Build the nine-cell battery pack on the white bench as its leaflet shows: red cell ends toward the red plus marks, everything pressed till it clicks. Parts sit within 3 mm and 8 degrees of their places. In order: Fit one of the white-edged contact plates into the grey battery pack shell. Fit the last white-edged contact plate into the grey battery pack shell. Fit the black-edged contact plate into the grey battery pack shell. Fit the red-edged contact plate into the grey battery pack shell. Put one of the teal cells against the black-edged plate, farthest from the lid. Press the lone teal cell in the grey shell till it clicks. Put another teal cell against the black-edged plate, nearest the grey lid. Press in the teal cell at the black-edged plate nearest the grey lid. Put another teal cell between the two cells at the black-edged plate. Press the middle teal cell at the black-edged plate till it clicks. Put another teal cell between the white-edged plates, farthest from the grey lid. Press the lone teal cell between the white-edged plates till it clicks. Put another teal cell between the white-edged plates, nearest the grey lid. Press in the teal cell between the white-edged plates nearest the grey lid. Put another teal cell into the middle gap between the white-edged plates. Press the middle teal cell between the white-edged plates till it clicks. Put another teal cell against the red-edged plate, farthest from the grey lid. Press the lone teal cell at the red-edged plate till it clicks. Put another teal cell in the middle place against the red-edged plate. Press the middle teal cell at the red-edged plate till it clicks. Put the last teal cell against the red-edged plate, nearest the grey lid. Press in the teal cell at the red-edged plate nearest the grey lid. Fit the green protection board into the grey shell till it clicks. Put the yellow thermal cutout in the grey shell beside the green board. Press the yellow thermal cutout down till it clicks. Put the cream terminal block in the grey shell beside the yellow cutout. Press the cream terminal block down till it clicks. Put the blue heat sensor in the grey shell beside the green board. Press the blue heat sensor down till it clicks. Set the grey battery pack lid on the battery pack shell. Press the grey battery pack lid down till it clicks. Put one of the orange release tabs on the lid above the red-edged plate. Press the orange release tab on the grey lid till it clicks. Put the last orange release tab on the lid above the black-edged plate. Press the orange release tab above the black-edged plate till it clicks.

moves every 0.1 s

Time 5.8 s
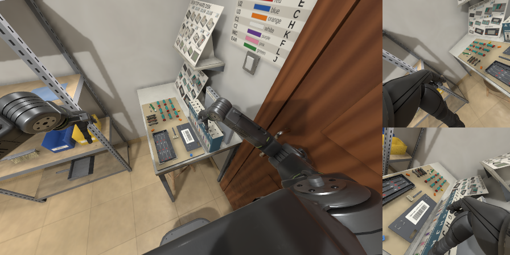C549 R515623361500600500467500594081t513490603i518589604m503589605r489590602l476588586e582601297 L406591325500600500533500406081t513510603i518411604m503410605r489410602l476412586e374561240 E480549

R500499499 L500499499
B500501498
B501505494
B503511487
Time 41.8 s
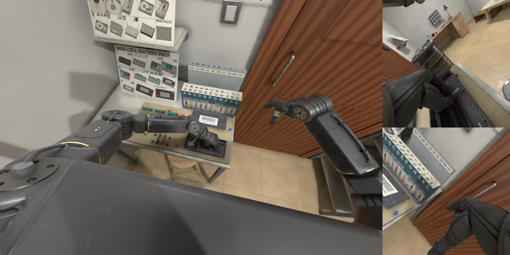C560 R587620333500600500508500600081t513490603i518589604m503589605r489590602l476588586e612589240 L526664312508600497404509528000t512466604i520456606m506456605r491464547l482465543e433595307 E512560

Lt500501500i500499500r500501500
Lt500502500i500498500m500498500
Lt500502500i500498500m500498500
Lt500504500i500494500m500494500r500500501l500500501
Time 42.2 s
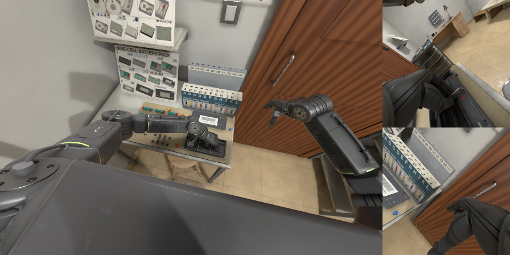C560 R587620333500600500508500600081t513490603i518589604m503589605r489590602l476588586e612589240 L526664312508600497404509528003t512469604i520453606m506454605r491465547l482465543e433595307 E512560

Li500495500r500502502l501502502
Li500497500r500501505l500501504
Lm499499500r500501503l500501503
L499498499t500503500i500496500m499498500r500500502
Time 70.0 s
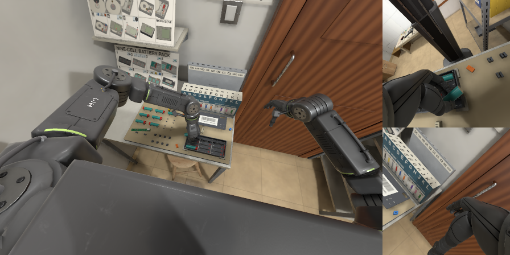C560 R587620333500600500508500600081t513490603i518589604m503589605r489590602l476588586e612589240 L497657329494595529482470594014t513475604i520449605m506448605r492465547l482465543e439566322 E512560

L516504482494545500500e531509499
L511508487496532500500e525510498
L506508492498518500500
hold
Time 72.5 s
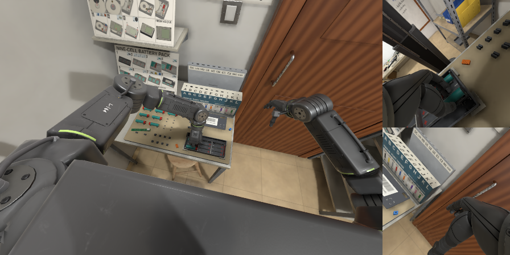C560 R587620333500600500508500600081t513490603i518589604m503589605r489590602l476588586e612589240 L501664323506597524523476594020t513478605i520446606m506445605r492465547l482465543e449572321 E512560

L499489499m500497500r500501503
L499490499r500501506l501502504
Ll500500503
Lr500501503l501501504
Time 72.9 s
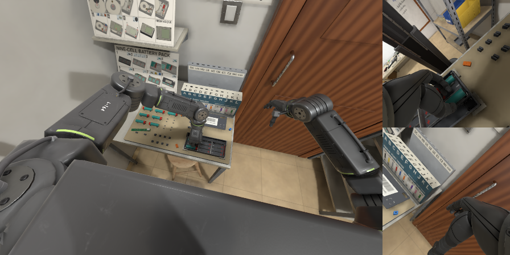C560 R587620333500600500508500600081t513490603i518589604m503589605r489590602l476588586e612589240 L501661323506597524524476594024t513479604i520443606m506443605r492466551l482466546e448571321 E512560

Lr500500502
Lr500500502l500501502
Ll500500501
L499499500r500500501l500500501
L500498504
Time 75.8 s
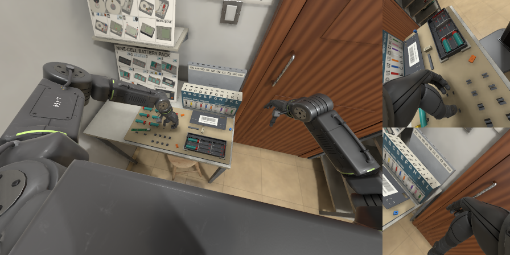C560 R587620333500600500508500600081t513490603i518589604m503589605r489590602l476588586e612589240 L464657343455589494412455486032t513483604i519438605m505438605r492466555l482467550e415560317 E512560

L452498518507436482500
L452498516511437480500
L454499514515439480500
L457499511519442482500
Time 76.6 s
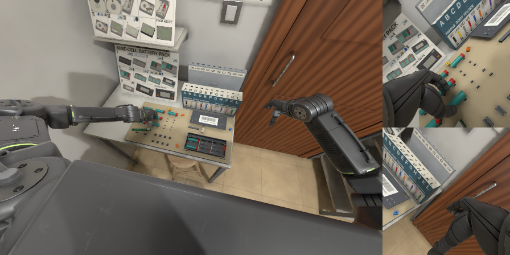C560 R587619333500600500508500600081t513490603i518589604m503589605r489590602l476588586e613589241 L442658352499600497470497404032t513483604i519438605m505438605r492466555l482467550e389567294 E512560

L495506501505492498500
hold
hold
hold
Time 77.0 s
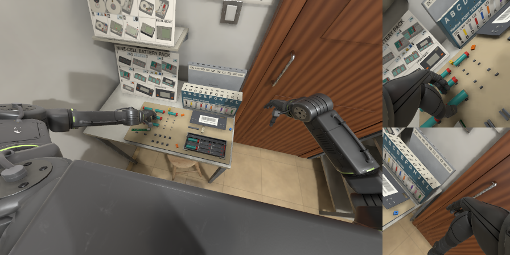C560 R587619333500600500508500600081t513490603i518589604m503589605r489590602l476588586e613589240 L441660352501600500475500403032t513483604i519438605m505438605r492466555l482467550e388570293 E512560

hold
L501510499t500497500i500502500m500502500
L501520499t500495500i500504500m500504500
L500522499m500504500
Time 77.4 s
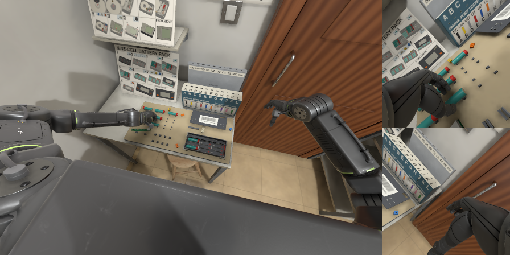C560 R587619333500600500508500600081t513490603i518589604m503589605r489590602l476588586e613589240 L441663352500600500475500403026t513480604i519441605m505441605r492466555l482467550e389571293 E512560

L500517499t500496500i500504500m500504500
L500510499t500496500i500504500m500504500
Lt500496500m500504500
Lt500496500i500504500m500504500
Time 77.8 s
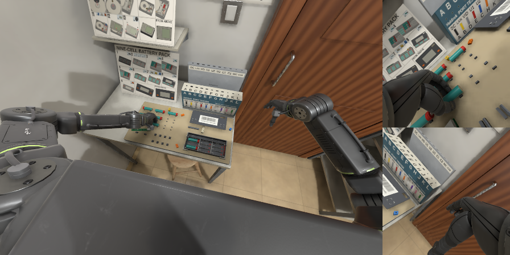C560 R587619333500600500508500600081t513490603i518589604m503589605r489590602l476588586e613589240 L441667352500600500475500403017t513475605i519445605m505446605r492466555l482467550e390574294 E512560

Lt500496500i500504500m500504500
Lt500501500i500504500m500499500
Lt500497499i501500500m500501499
L500499499t501492498i500501499m500503499r500500499l500500499
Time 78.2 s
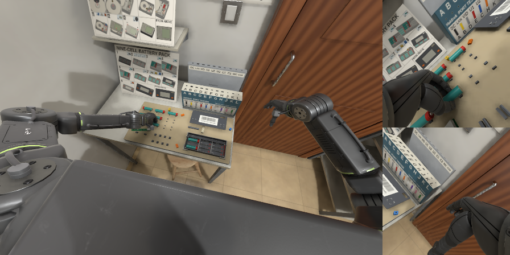C560 R587619333500600500508500600081t513490603i518589604m503589605r489590602l476588586e613589240 L441667352500600500475500403016t513475605i520447605m505446605r492466555l482467550e390574294 E512560

L500497499t501488496i499503498m500505498r500500497l500500498
L501488499t501488496i499505498m500506498l501500498
L503478498499503501500l501500498
L511472494493516503500r500500498l501500498
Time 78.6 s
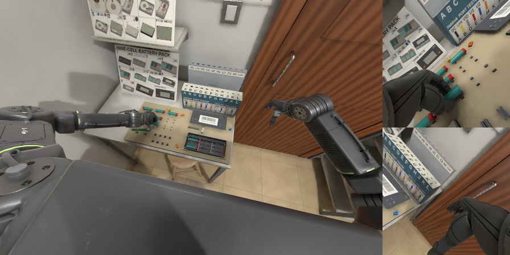C560 R587619333500600500508500600081t513490603i518589604m503589605r489590602l476588586e613589240 L442663352500600500473500404014t513473604i520446605m505447605r492466552l483467548e390572293 E512560

L521472489487531506500t500490497i499506499r500500498l500500498e507465523
L532479485482546510500r500500498l500500498e521463537
L539487482481555513500e533469544
L543493480483560516500t501490497r500500498l500500498e542479545
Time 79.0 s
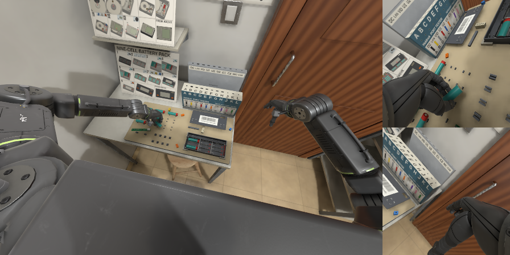C560 R587620333500600500508500600081t513490603i518589604m503589605r489590602l476588586e613589240 L451658347485598485435479427014t513473604i519447605m505447605r492467550l482467545e394563301 E512560

L545496478485563517500
L547497475489565517500
L547498472493567516500r499499499l500499499
L547498471497568513500e551499529
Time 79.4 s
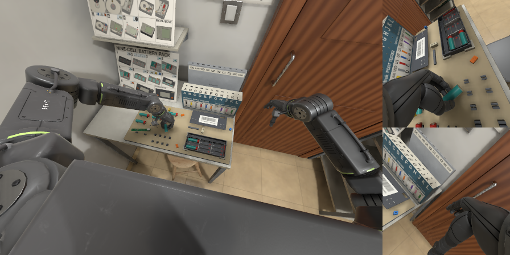C560 R587619333500600500508500600081t513490603i518589604m503589605r489590602l476588586e613589240 L464657340459591496410459487014t513473604i519446605m505447605r492466548l482466544e408560313 E512560

L545499470499568509500e546500523
L544498471500568503500e543500519
L542499471498567499500r500499499l500499499
L541499472495567495500
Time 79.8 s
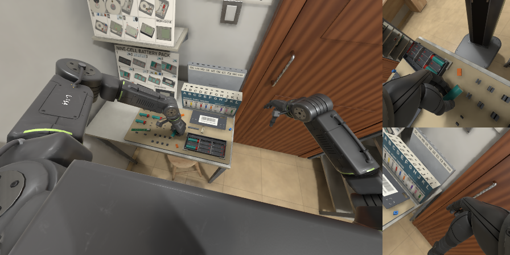C560 R587620333500600500508500600081t513490603i518589604m503589605r489590602l476588586e612589240 L477657332463589525426455550014t513473604i519446605m505447605r491465547l482465543e421560320 E512560

L540499473492567492500
L540499475487566491500
L539498476484565492500e539518505
L537499478481561494500e549518505
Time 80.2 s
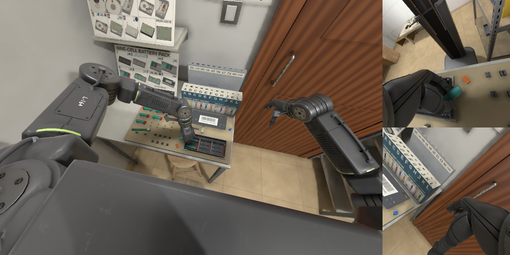C560 R587620333500600500508500600081t513490603i518589604m503589605r489590602l476588586e612589240 L491657324491595529476469592014t513473604i519446605m505447605r492465547l482465543e432564322 E512560

L535499480480556496500e554515503
L528503485483544498500e551514501
L520507489488531499500
L511508493494518500500
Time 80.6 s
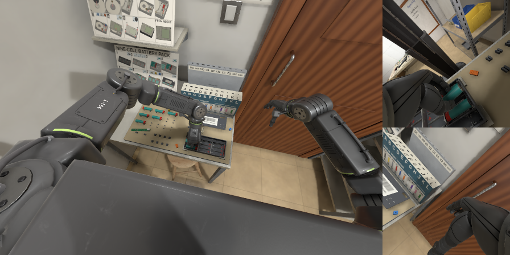C560 R587620333500600500508500600081t513490603i518589604m503589605r489590602l476588586e612589240 L499658319503599513520486597014t513473604i519446605m505447605r492465547l482465543e446568322 E512560

hold
hold
L499500499500501500500
hold
hold
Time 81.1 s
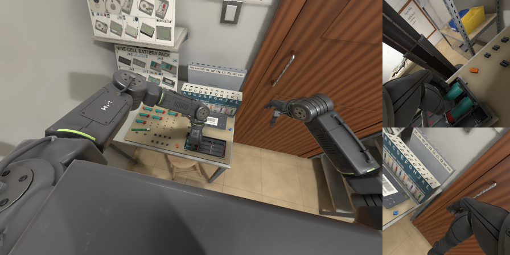C560 R587619333500600500508500600081t513490603i518589604m503589605r489590602l476588586e612589240 L500659319503599512525488596014t513473604i519446605m505447605r492465547l482465543e450570322 E512560

L500503499500501500500
L500507499500502500500
L499508499
L499507499
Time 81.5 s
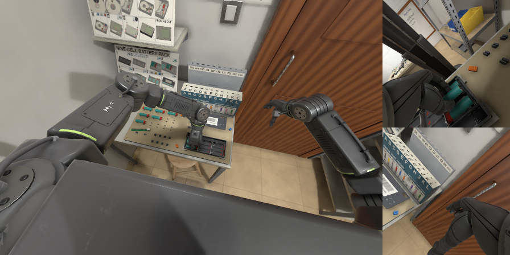C560 R587619333500600500508500600081t513490603i518589604m503589605r489590602l476588586e612589240 L500661319503599512527488596014t513473604i519446605m505447605r492465547l482465543e450571321 E512560

L499505499
hold
hold
hold
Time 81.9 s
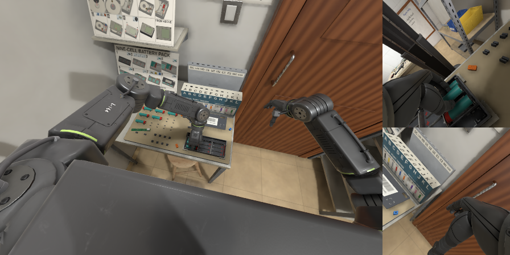C560 R587619333500600500508500600081t513490603i518589604m503589605r489590602l476588586e612589240 L501662319503599512527488596014t513473604i519447605m505447605r492465547l482465543e451572321 E512560

hold
hold
Lt500495499i500503499m500503499
L499501499t499500500i500501500m500500501
Lt500501500i500499500m500499500
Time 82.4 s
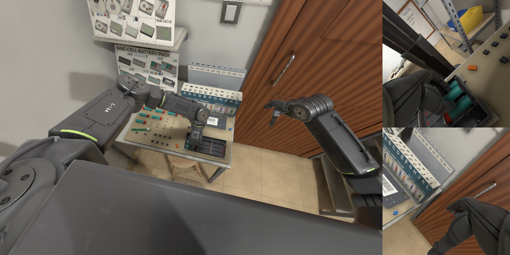C560 R587619333500600500508500600081t513490603i518589604m503589605r489590602l476588586e612589240 L501662319503599512527488596015t513474604i520447605m505447605r492465547l482465543e451572321 E512560

Lt500501500i500498500m500498500
Lt500501500i500497500m500497500
L499500499
L499496499t500500499i500497500m500497500
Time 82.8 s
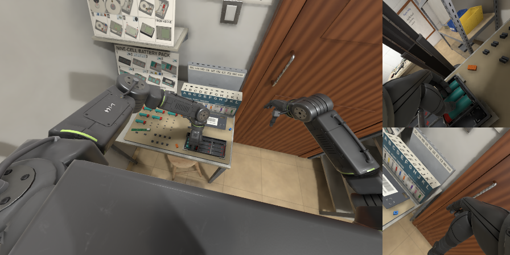C560 R587620333500600500508500600081t513490603i518589604m503589605r489590602l476588586e612589240 L501662319503599512527488596018t513476605i519446605m505446604r492465547l482465543e451572321 E512560

L499494499i500497501m500496501
L499493499i500497501
Lt500501500i500499500m500499500r500500501l500500501
Li500501500r500501505l501502502
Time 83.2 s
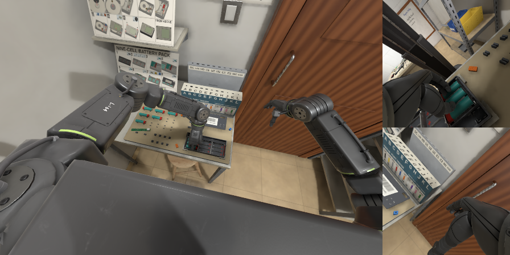C560 R587619333500600500508500600081t513490603i518589604m503589605r489590602l476588586e612589240 L501661319503599512527488596021t513476604i519443605m505443605r492465548l482465543e450571321 E512560

L499499499t500501501r500501504l500502504
Lt500501501l500501503
Lr500500502
Ll500499503
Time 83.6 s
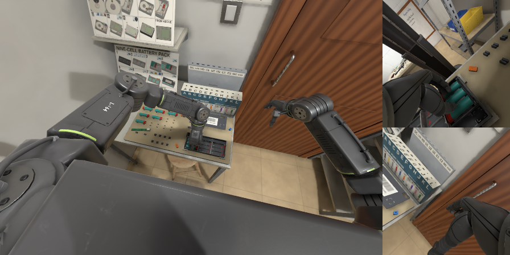C560 R587619333500600500508500600081t513490603i518589604m503589605r489590602l476588586e612589240 L500661319503599512527488596022t513478605i520444606m505443605r492466552l482467547e450571321 E512560

L500499503r500500502
L500499507500499500500r500500502l500500501
L501500510l501500501
L501502511500498500500r500500502
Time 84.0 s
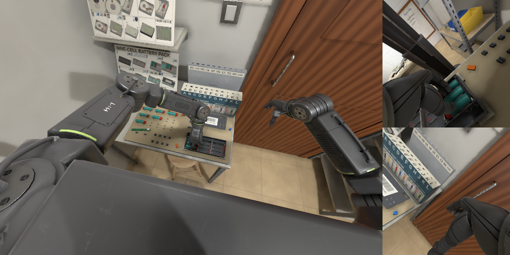C560 R587619333500600500508500600081t513490603i518589604m503589605r489590602l476588586e612589240 L501661321503599512526488596022t513478605i520444606m505443605r492466554l482466549e451571321 E512560

L501505508
L500506504l500501501
L499505501
hold
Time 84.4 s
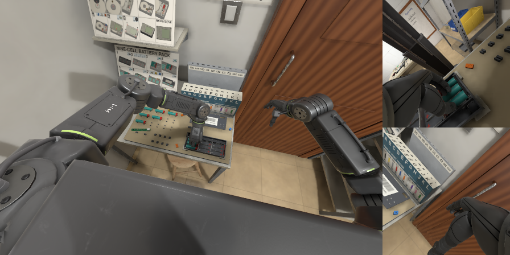C560 R587619333500600500508500600081t513490603i518589604m503589605r489590602l476588586e612589241 L501662323502599511525488596021t513478605i520444605m505443605r492466555l482467550e452573321 E512560

hold
L500504501m500500501
Li500499500
hold
L500503501t500503500i500496501m500498501
